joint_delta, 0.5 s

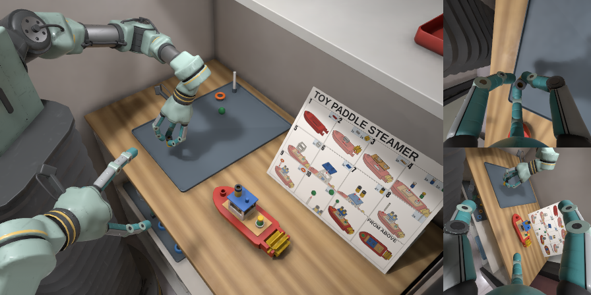R joints 50 43 -38 136 -112 79 -137, 369 -36 327, 7 84 -53, 96 8 26, 142, tips 0 -82 147, 71 41 147, -71 41 147. L joints 31 61 -40 116 135 -128 3, 307 315 103, -35 -21 -91, -7 98 -20, 16, tips 0 17 146, 10 -6 143, -16 -9 146. Torso joints 485. Base. Camera 660 -371 881, -17 65 -74, 97 25 -1

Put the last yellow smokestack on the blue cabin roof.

R500500500501500500500500 L555459502456466572681485t500496498i500499500m503505498 B500500500
